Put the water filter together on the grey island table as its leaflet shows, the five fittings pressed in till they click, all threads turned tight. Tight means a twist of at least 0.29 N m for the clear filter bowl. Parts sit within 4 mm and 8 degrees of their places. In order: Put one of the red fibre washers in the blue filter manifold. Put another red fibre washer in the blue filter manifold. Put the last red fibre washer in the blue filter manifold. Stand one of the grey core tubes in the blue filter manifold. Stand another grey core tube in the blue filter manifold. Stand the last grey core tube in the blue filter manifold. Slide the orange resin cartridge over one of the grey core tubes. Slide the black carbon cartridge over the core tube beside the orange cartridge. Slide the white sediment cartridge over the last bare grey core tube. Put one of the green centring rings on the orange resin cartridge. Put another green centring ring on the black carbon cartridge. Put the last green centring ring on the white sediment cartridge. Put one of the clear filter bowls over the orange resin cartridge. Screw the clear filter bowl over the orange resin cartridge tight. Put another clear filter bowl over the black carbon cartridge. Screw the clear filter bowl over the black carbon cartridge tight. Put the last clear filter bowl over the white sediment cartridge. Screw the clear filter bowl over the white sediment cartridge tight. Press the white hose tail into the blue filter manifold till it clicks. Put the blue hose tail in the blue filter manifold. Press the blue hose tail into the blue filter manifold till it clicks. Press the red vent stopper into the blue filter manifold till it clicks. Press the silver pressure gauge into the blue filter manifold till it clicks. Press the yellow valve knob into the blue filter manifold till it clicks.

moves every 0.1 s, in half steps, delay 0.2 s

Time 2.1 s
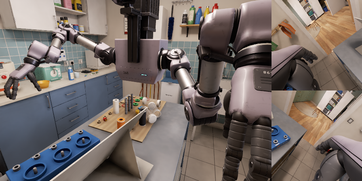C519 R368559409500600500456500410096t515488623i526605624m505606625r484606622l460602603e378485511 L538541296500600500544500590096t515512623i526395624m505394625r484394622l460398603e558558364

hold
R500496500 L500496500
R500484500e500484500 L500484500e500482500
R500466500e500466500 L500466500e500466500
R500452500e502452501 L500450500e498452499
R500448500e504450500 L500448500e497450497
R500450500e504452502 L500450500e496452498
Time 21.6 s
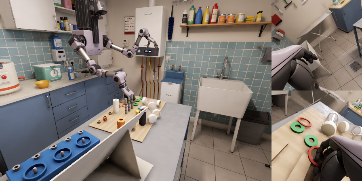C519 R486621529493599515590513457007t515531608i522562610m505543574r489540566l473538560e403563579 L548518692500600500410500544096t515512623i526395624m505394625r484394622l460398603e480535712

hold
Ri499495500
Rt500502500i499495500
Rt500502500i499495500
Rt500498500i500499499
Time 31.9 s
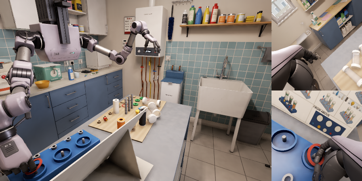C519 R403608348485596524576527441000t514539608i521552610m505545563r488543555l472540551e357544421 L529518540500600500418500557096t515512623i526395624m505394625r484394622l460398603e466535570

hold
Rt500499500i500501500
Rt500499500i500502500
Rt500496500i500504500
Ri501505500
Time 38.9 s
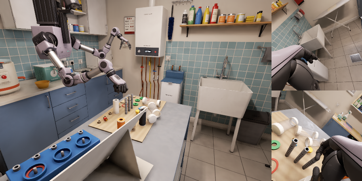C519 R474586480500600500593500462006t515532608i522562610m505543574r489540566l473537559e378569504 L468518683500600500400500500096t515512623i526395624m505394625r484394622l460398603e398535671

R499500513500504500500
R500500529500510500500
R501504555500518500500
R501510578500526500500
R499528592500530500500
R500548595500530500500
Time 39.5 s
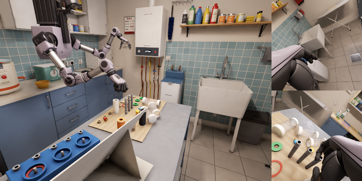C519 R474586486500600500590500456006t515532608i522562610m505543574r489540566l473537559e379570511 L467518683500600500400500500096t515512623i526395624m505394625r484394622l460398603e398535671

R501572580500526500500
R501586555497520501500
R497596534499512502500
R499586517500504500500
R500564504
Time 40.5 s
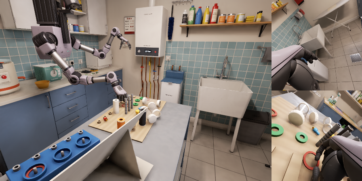C519 R474615509499600500575500434006t515532608i522562610m505543574r489540566l473537559e374573533 L467518683500600500400500500096t515512623i526395624m505394625r484394622l460398603e398535671

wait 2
R500502500
R500504500
R501508498
R501510498
R500510500
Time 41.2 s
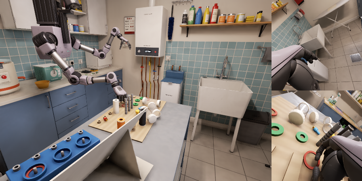C519 R474616509500600500575500434006t515532608i522562610m505543574r489540566l473537559e374573533 L467518683500600500400500500096t515512623i526395624m505394625r484394622l460398603e398535671

R500510500
R500512500501500498500
R500512500
R500512500
R500510500
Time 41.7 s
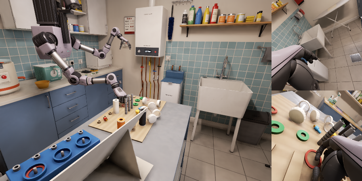C519 R474619509500600500575500434006t515532608i522562610m505543574r489540566l473537559e374573533 L467518683500600500400500500096t515512623i526395624m505394625r484394622l460398603e398535671

R500510500
R500512500
R500510500
R500508500
R500506500
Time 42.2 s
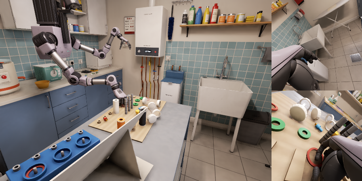C519 R474622509500600500575500434006t515532608i522562610m505543574r489540566l473537559e374573532 L467518683500600500400500500096t515512623i526395624m505394625r484394622l460398603e398535671

R500504500
R500502500
R500502500
R500504500
R500500500
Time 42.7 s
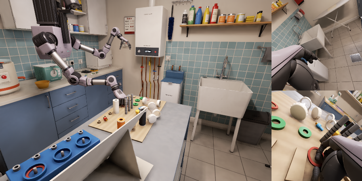C519 R474623509501600500575500434006t515532608i522562609m505543574r489540566l473537559e374573532 L467518683500600500400500500096t515512623i526395624m505394625r484394622l460398603e398535671

Rt500499501
hold
hold
hold
hold
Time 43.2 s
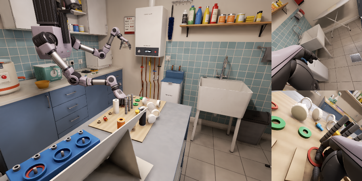C519 R474623509501600500575500434006t515531608i522562609m505543574r489540566l473537559e374573532 L467518683500600500400500500096t515512623i526395624m505394625r484394622l460398603e398535671

hold
hold
R500502500t501502500i500498500
Rt500505500i499495500
hold
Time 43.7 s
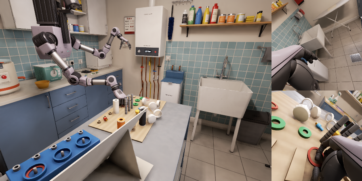C519 R474622509500600500575500434006t515531608i522562609m505543574r489540566l473537559e374573532 L467518683500600500400500500096t515512623i526395624m505394625r484394622l460398603e398535671

Ri500495500
Rt500502500i500495500
Rt500502500i499495500
Rt500503500i499495500
Rt500499500i500499500
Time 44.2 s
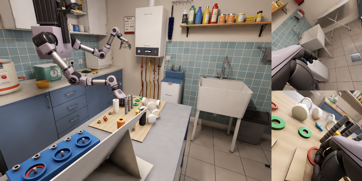C519 R474623509501600500575500434000t515537608i521554609m505543574r489540566l473537559e374573532 L467518683500600500400500500096t515512623i526395624m505394625r484394622l460398603e398535671

R498502499t501502498i500498498m500500499r500500499
Rt501503498i500497497m500500497r500500497l500500498
hold
Rt501504499i500496498m500500497r500500497l500500497
Rm500500497r500500497
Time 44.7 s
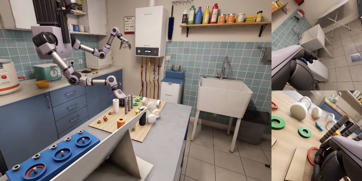C519 R474623509500600500575500434000t515537608i521552609m505544572r489540564l473538558e374573532 L467518683500600500400500500096t515512623i526395624m505394625r484394622l460398603e398535671

Rm500500497r500500497l500500498
Rm500500497r500500497l500500498
hold
R500500500t501505498m500500497r500501498l500501498
R500490500
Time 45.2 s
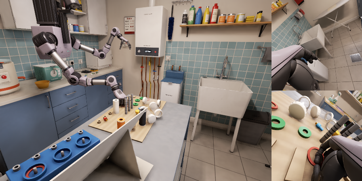C519 R474623509501600500575500434000t516537608i521552609m505544568r489540560l473538555e374573532 L467518683500600500400500500096t515512623i526395624m505394625r484394622l460398603e398535671

R500474500
R499446497500502500500i500495497m500501498r500501498l500501498
R499420493
R493406477501502498500
R484402459503504499500m500501499r500501499l500501499
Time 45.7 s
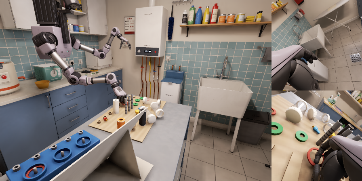C519 R474615509501600500575500434000t516537608i521552609m505544564r488541557l473539552e374573532 L467518683500600500400500500096t515512623i526395624m505394625r484394622l460398603e398535671

R473416435503508499500
R468434417503510497500
R463458404504510495500
R460478396504510495500
R457492392506512496500
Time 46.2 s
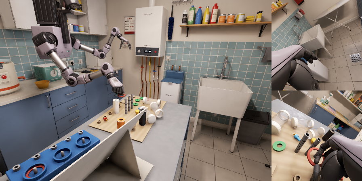C519 R468593494504600503571499429000t516537608i521552609m505545563r488542556l472540551e374574524 L467518683500600500400500500096t515512623i526395624m505394625r484394622l460398603e398535671

R457498392506512496500
R457500394504512495500
R457500394504512495500
R457500394504512495500
R459498393503512495500
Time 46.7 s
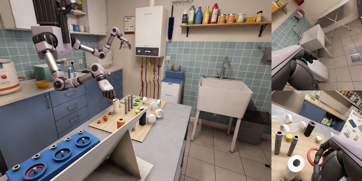C519 R457592466508599507563500422000t516537608i521552609m505545563r488542556l472540551e363575498 L467518683500600500400500500096t515512623i526395624m505394625r484394622l460398603e398535671

R458500395503512493500
R458500395505512494500
R457500394505510494500
R457498394503510493500
R458498397503512493500
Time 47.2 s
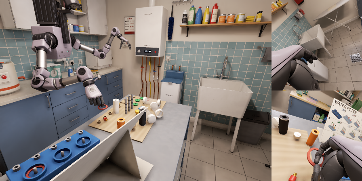C519 R446592438514598510554500416000t516537608i521552609m505545563r488542556l472540551e347566468 L467518683500600500400500500096t515512623i526395624m505394625r484394622l460398603e398535671

R458500395503512495500
R458500395503512495500
R457500394503512493500
R457500394503512493500
R458500395503512493500
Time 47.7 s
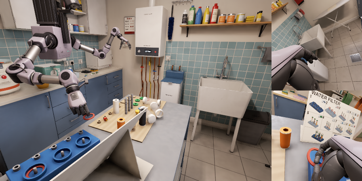C519 R435592411521597511545500411000t516537608i521552609m505545563r488542556l472540551e333544447 L467518683500600500400500500096t515512623i526395624m505394625r484394622l460398603e398535671

R458500397503512493500
R458502397501512494500
R461512403501512494500
R468528417501510494500
R475548440
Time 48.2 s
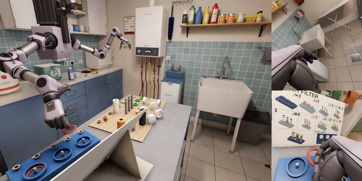C519 R424592383528595511536500407000t516537608i521552609m505545563r488542556l472540551e330528440 L467518683500600500400500500096t515512623i526395624m505394625r484394622l460398603e398535671

R485558466500504500500
R496552489
R501536498
R502518501498500499500
hold
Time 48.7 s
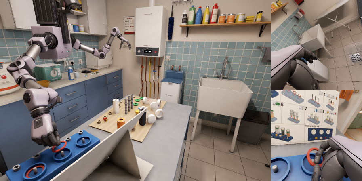C519 R419603372531594511532500405000t516537608i521552609m505545563r488542556l472540551e337540446 L467518683500600500400500500096t515512623i526395624m505394625r484394622l460398603e398535671

hold
hold
hold
R502502501501500498500
R502504501502500496500
R503506499502500492500
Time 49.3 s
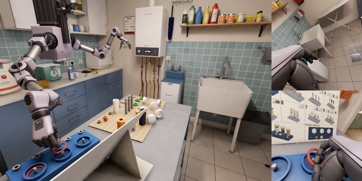C519 R419604372531594510532500405000t516537608i521552609m505545563r488542556l472540551e338542447 L467518683500600500400500500096t515512623i526395624m505394625r484394622l460398603e398535671

R503508499502500490500
R503510499502500490500
R503510499502500490500
R502512501
R500512500
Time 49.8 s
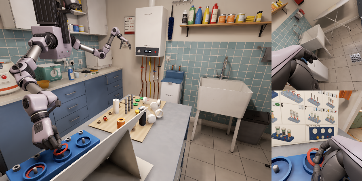C519 R420606372538592512532499405000t516537608i521552609m505545563r488542556l472540551e338543447 L467518683500600500400500500096t515512623i526395624m505394625r484394622l460398603e398535671

R500512500501500498500
R500510500
R500510500
R500510500
R500510500
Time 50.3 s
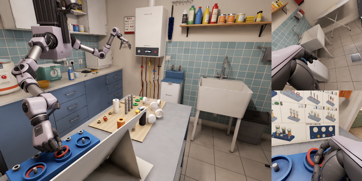C519 R421609372541590513532499405000t516537608i521552609m505545563r488542556l472540551e340545449 L467518683500600500400500500096t515512623i526395624m505394625r484394622l460398603e398535671

R500500500
hold
hold
hold
hold
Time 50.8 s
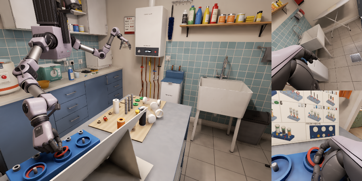C519 R421610372541590513532499405000t515537608i521552609m505545563r488542556l472540551e341545449 L467518683500600500400500500096t515512623i526395624m505394625r484394622l460398603e398535671

hold
Rt500504498i500497498
Rt500502499i500499499
Rt500499500i500501500
hold
Rt500498500i500501500
Rt500498500i500502500
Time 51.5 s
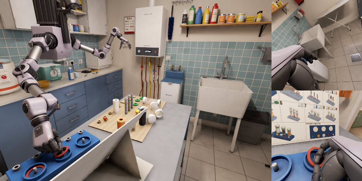C519 R421610372541590513532499405000t515537608i521552609m505545563r488542556l472540551e341545449 L467518683500600500400500500096t515512623i526395624m505394625r484394622l460398603e398535671

Rt500498500i500503500
Rt500499500
Rt500501500
Rt500501500
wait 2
R499490502
R502476505499502502500
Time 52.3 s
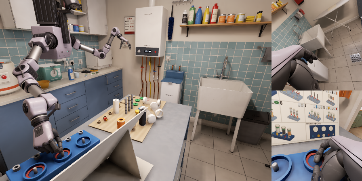C519 R421610372541590513532499405000t515535608i522555609m505545563r488542556l472540551e341545449 L467518683500600500400500500096t515512623i526395624m505394625r484394622l460398603e398535671

R506454516500502504500i500502500m500499504r500499504l500499503
R514434531499502506500t500499500i500503501m500498507r500499505l501498505
R518424546498504508500t500496500i500506501m500498507r500499505l501498506
R524424562499506511500m500500506r500499505l500499505
R528434573499506513500m500500504r500499505
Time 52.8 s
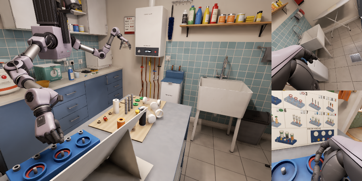C519 R422599376538592511530499405001t515535608i522558609m505544568r488541560l473538555e334539445 L467518683500600500400500500096t515512623i526395624m505394625r484394622l460398603e398535671

R533442581500508513500m500500503l500500502
R534460588500508515500m500500502
R535474591499508517500
R537488596501508518500
R538496595501508516500
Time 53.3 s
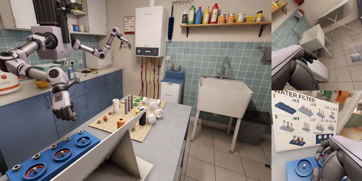C519 R430585396527596507523500403007t515531608i522562610m505543574r489540566l473538559e331527440 L467518683500600500400500500096t515512623i526395624m505394625r484394622l460398603e398535671

R538498588500508515500
R533500577500508515500
R523500555499506511500
R514502535501502507500
R508502517
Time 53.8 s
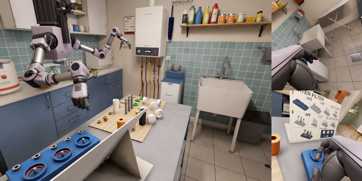C519 R438583418515599505515503401007t515531608i522562610m505544574r489540566l473538559e347554456 L467518683500600500400500500096t515512623i526395624m505394625r484394622l460398603e398535671

hold
hold
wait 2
B502503499
B507509498
R501500503 B512517496
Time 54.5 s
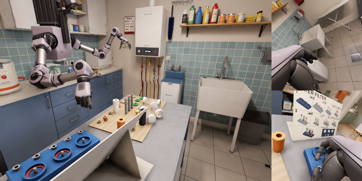C519 R439584421513599505514504401007t515531608i522562610m505544574r489540566l473538559e352557461 L467518683500600500400500500096t515512623i526395624m505394625r484394622l460398603e398535671

B517524495
B522530493
B527535492
B530540490
B534546489
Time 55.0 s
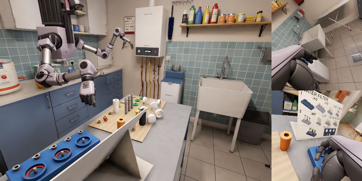C519 R444584429513599505513504401007t515531608i522562610m505544574r489540566l473538559e357557470 L476518691500600500400500501096t515512623i526395624m505394625r484394622l460398603e407535679

B537549488
B540552488
B542555487
B542556487
B543558486
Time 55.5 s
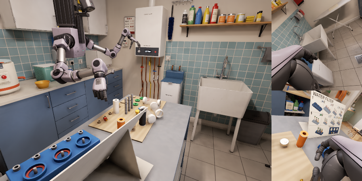C519 R456584448513599505509504400007t515531608i522562610m505544574r489540566l473538559e371557493 L499518708500600500400500505096t515512623i526395624m505394625r484394622l460398603e429535700

B545559486
B544559486
B543557486
B541555486
B538551488
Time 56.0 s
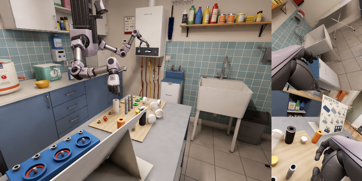C519 R473584471513599504504504400007t515531608i522562610m505544574r489540566l473538559e390557520 L529518729500600500401500510096t515512623i526395624m505394625r484394622l460398603e458535724

B536548489
B533544490
B529539491
B525533492
B520527493
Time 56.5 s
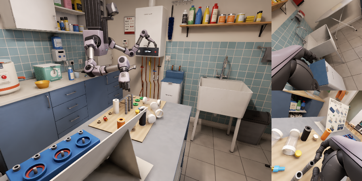C519 R488584491514599503499504400007t515531608i522562610m505544574r489540566l473538559e407557544 L555518746500600500401500515096t515512623i526395624m505394625r484394622l460398603e485535744

B516521495
B510514497
B505507498
hold
hold
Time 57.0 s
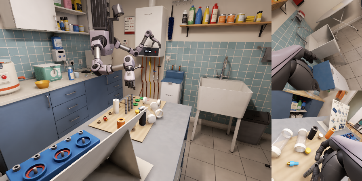C519 R497584501514599503497504400007t515531608i522562610m505544574r489540566l473538559e417558555 L569518754500600500401500517096t515512623i526395624m505394625r484394622l460398603e499535754

hold
hold
R502500501
R505500509499500502500
R512500521500502504500
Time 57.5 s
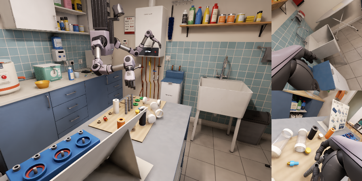C519 R496584501513599503497504400007t515531608i522562610m505544574r489540566l473538559e417557556 L569518754500600500401500517096t515512623i526395624m505394625r484394622l460398603e499535754

R527500541501504507500
R538502560503506512500
R549502576504508515500
R554502583503510517500
R556514588503510517500
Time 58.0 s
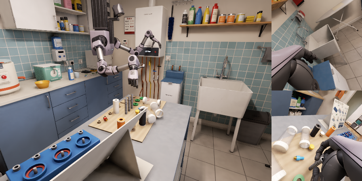C519 R502584511507600504493505400007t515531608i522562610m505544574r489540566l473538559e427562564 L569518754500600500401500517096t515512623i526395624m505394625r484394622l460398603e499535754

R553528584503508517500
R550546578504508515500
R547558570503508512500
R542572566503506512500
R537578559504506511500
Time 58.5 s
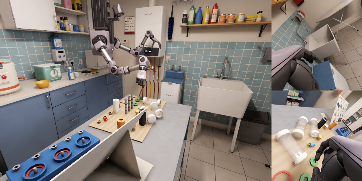C519 R516591532494600508484506401007t515531608i522562610m505544574r489540566l473538559e451565585 L569518754500600500401500517096t515512623i526395624m505394625r484394622l460398603e499535754

R529578547503504508500
R523574537501504507500
R514556522
R505534509
R500516500
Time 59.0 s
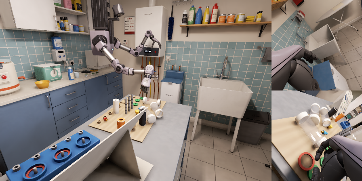C519 R523610545485598510479507402007t515531608i522562610m505544574r489540566l473538559e461563598 L569518754500600500401500517096t515512623i526395624m505394625r484394622l460398603e499535754

hold
R501500498
R500500500
hold
hold
hold
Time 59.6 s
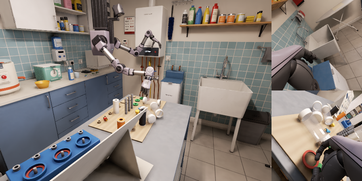C519 R524613546485598510479507402007t515531608i522562610m505544574r489540566l473538559e461563599 L569518754500600500401500517096t515512623i526395624m505394625r484394622l460398603e499535754

R500502500
hold
R500506500
R500508500
R500510500
R500510500
R500512500
